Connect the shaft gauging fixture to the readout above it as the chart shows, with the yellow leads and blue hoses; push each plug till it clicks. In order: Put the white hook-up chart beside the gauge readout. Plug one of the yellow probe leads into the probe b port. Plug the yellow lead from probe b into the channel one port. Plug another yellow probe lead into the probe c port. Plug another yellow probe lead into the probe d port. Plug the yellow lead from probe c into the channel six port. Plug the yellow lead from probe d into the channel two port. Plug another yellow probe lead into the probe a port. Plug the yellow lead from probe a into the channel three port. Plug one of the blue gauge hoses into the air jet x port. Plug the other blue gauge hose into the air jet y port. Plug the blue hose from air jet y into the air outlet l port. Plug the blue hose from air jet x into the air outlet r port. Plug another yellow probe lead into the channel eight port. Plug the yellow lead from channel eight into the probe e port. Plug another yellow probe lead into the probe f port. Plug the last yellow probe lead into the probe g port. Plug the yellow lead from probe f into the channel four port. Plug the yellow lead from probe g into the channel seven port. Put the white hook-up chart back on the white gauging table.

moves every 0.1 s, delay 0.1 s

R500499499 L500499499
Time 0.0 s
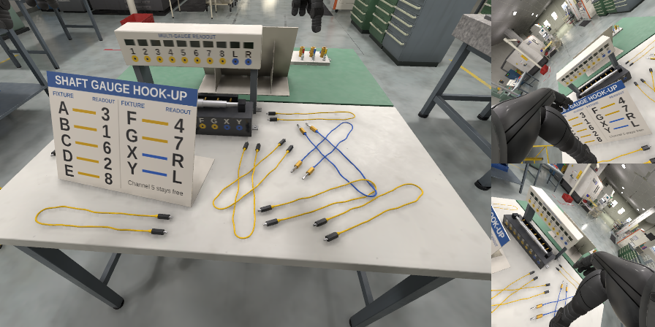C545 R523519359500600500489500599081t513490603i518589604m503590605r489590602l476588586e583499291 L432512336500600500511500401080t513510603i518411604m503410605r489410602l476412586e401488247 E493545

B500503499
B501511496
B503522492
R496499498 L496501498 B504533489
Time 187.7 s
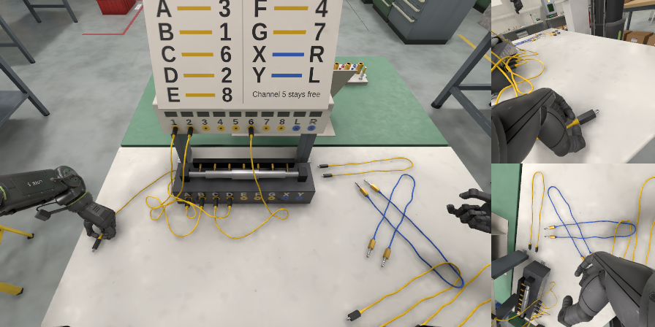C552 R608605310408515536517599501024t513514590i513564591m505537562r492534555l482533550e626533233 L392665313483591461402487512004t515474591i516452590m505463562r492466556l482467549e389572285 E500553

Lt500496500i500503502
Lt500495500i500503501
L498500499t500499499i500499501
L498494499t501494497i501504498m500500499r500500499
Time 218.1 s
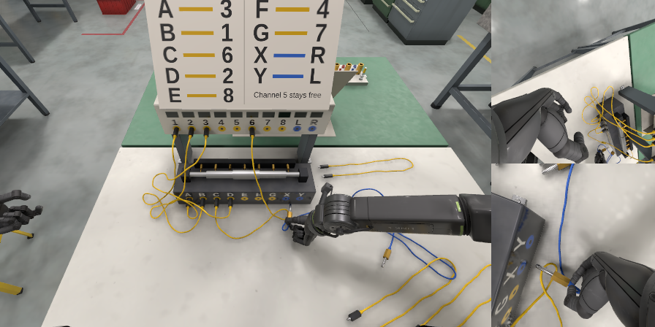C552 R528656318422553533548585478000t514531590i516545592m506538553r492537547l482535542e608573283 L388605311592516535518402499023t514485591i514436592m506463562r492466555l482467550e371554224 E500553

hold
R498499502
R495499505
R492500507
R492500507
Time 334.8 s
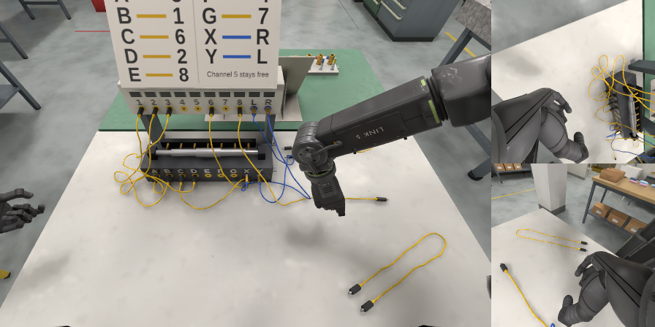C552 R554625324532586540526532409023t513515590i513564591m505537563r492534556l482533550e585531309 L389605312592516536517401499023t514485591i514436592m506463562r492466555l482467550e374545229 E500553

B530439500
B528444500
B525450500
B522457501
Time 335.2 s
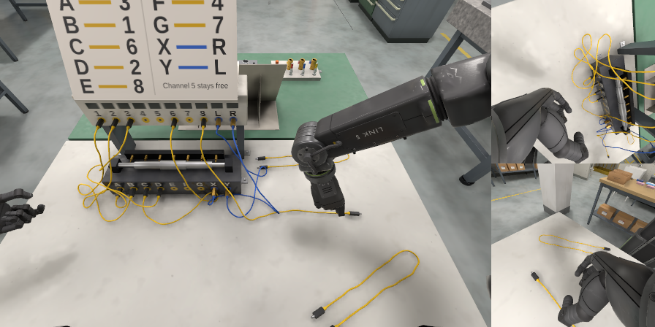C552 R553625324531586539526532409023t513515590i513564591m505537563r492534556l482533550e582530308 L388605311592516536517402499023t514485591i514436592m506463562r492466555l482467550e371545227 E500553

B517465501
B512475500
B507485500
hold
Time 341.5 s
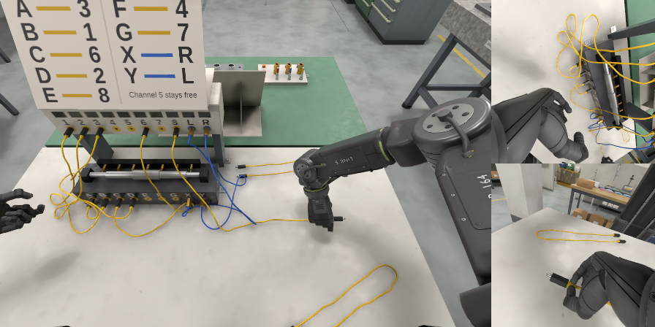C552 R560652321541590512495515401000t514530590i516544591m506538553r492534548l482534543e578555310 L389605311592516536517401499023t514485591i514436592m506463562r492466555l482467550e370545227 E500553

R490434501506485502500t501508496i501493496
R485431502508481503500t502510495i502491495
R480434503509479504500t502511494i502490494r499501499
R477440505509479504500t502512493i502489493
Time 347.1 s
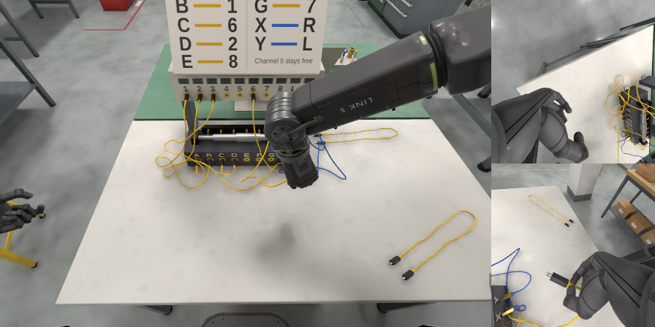C552 R527609333493584553557547432000t514530590i516544591m506538552r491536547l482535543e572519307 L389605312592516536517401499023t514485591i514436592m506463562r492466555l482467550e370545227 E500553

R463519519505477511500t502510495i502491495
R465526521504477511500t502512494i501490494e487520510
R467534522503478511500t502513493i499489493
R469540523503478511500t503514492i502487491
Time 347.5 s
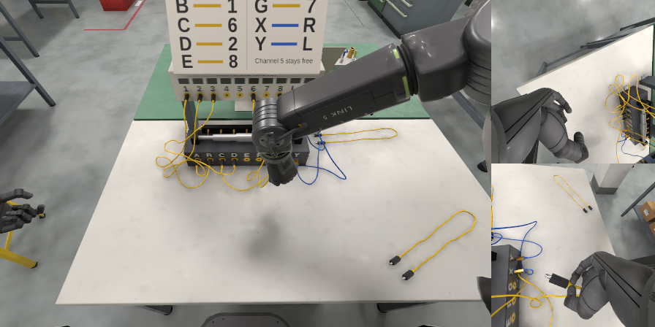C552 R514616340471580552565556450000t513531590i516544592m506538552r491536547l482535543e568525311 L389605312592516536517401499023t514485591i514436592m506463562r492466555l482467550e370545227 E500553

R472547525502478512500
R475553527502477512500e498554509
R479558529501478512500e498561507
R484561530500479511500
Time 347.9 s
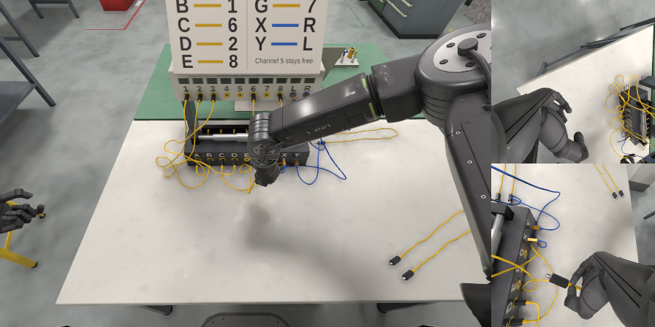C552 R505631348450575543568565467000t513531590i516543591m506538552r491536547l482535543e565541314 L389605312592516536517401499023t514485591i514436592m506463562r492466555l482467550e370545227 E500553

R489561531500482509500
R493558531500484508500e490565496
R497551528e491562492
R501541523501494504500e491554491
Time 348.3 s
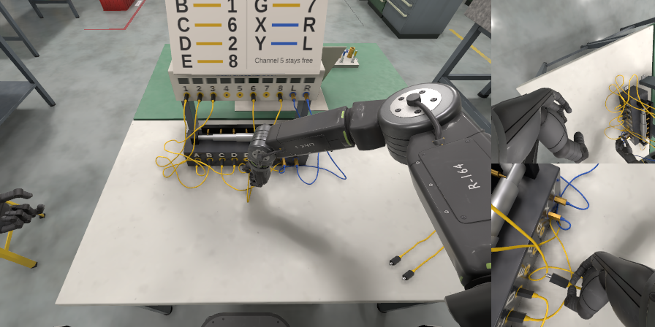C552 R500649358436570532567571478000t513531590i516543591m506538552r491536547l482535543e562560313 L389605311592516536517401499023t514485591i514436592m506463562r492466555l482467550e370545227 E500553

R503527515e494536492
R504515507
R503506502
Rt503512494i502489493
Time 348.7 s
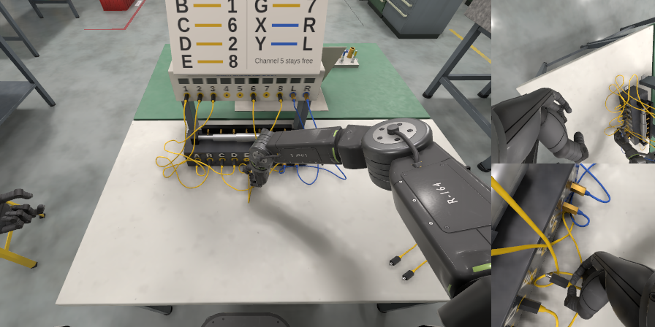C552 R501656362434569531566572480000t513531590i516543591m506538552r491536547l482535543e561569311 L389605311592516536517401499023t514485591i514436592m506463562r492466555l482467550e370545227 E500553

Rt502508496i501493496
Rt502507497i501494497
hold
Ri499494496
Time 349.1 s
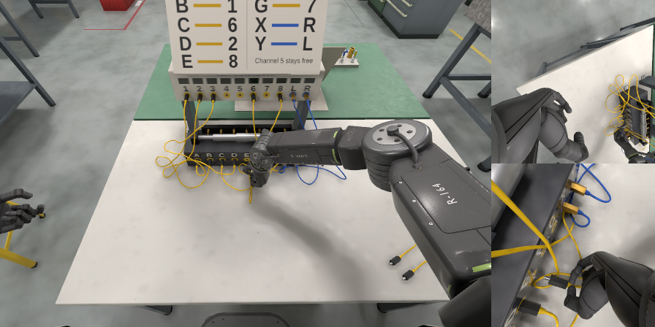C552 R501656362434569531566572480000t513530591i517544592m506538552r491536547l482535543e561569311 L389605311592516536517401499023t514485591i514436592m506463562r492466555l482467550e370545227 E500553

hold
hold
hold
R499500501
R497501503
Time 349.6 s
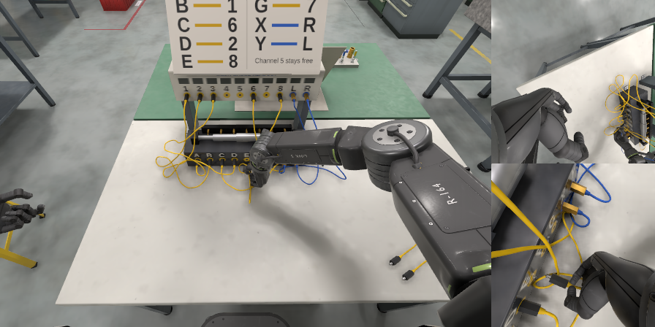C552 R501656362434569531566572480000t513530591i516544592m506538552r491536547l482535543e561569311 L389605311592516536517401499023t514485591i514436592m506463562r492466555l482467550e370545227 E500553

R496502505
R496502506
R497501504
hold
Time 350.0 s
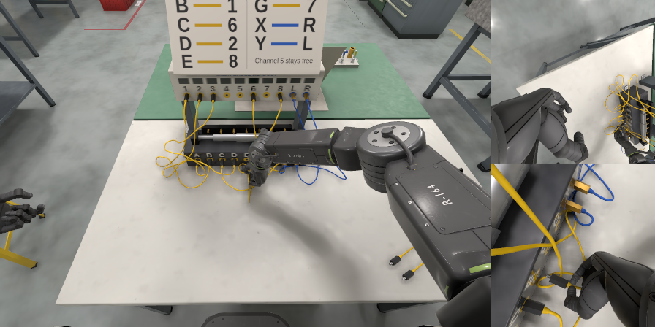C552 R499657364434569531566572480000t513530591i516544592m506538552r491536547l482535543e558570311 L389605311592516536517401499023t514485591i514436592m506463562r492466555l482467550e370545227 E500553

hold
hold
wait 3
R500497502
R500496504
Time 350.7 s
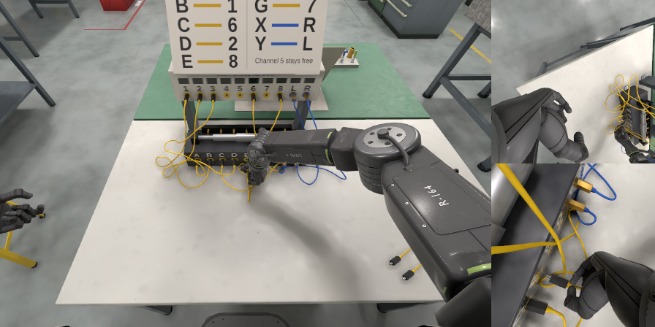C552 R499657364434569531566572480000t513530591i516544592m506538552r491536547l482535543e558570311 L389605311592516536517401499023t514485591i514436592m506463562r492466555l482467550e370545227 E500553

R500496507
R500497509
hold
R501499504
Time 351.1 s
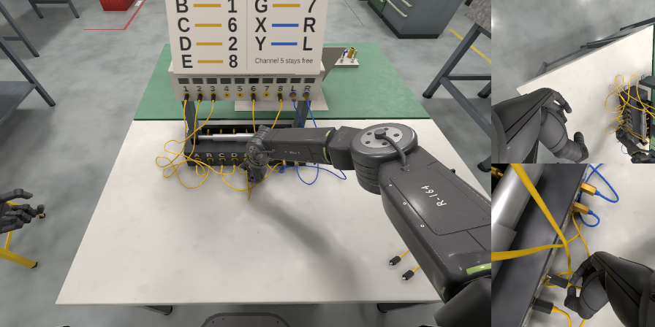C552 R499656367434569531566572480000t513530591i516544592m506538552r491536547l482535543e556571311 L389605311592516536517401499023t514485591i514436592m506463562r492466555l482467550e370545227 E500553

Rt502508496i501493495
Rt503510496i502491495
Rt503511495i502490494
Rt503512494i502489493
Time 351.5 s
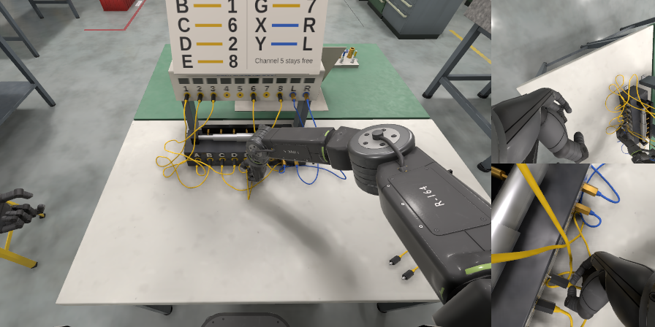C552 R499656368434569531566572480000t513531591i516544592m506538552r491536547l482535543e556571311 L389605312592516536517401499023t514485591i514436592m506463562r492466555l482467550e370546227 E500553

Rt504513493i503488492
Rt504514492i503487491
hold
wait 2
R502500502
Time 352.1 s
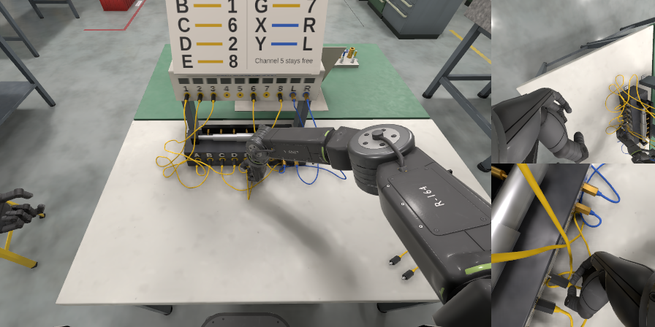C552 R499656368434569531566572480000t513531591i516544592m506538552r491536547l482535543e556571311 L389605312592516536517401499023t514485591i514436592m506463562r492466555l482467550e370546227 E500553

R503500502
R503501503
R503501506
R503500509
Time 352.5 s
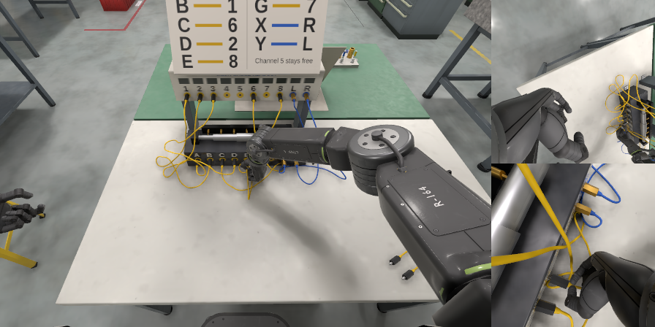C552 R499657368434569531566572480000t512531591i516544592m506538552r491536547l482535543e555572311 L389605312592516536517401499023t514485591i514436592m506463562r492466555l482467550e370546227 E500553

R502499511
R502499511
R501499509
hold
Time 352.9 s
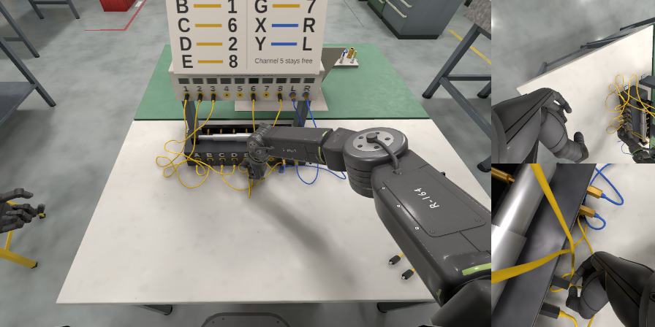C552 R499657371434569531566572480000t511531590i516544592m506538552r491536547l482535543e553573312 L389605312592516536517401499023t514485591i514436592m506463562r492466555l482467550e370546228 E500553

hold
hold
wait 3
R501499498500500500500t505511494i502489493m500500501l500500501
R501499490t504501498i500501498m500499504r500499503l500500502
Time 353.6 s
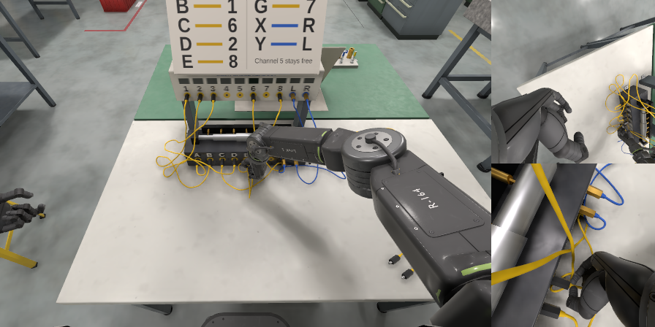C552 R499657371434569531566572480000t511531590i516544592m506538552r491536547l482535543e553573312 L389605312592516536517401499023t514485591i514436592m506463562r492466555l482467550e370546228 E500553

R501500481t503488500i498515500m500499507r500498507l501498505
R501498473t502486500i498517500m500500506r500499505l501498506
R504490469t500483501i497519501m500500503l500499503
R506479469499501501500t500490501i499510500m500500504r500500502l500500501
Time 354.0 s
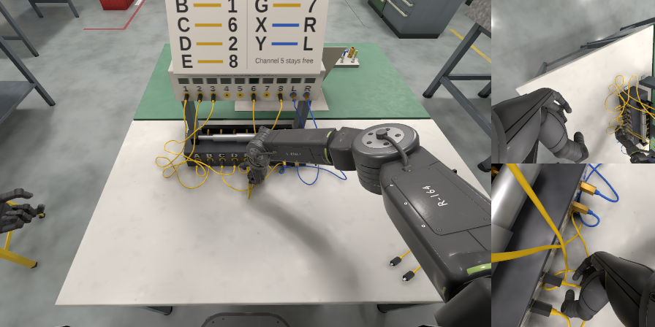C552 R499656363435569531566572480017t514518590i514560592m506537559r492535553l482533548e559569311 L389605311592516536517401499023t514485591i514436592m506463562r492466555l482467550e370545226 E500553

R508462473497503502500t500496500l500500501
R507448476494506505500l501499502
R502442475491509509500r500500501e532465500
R495444472488512512500
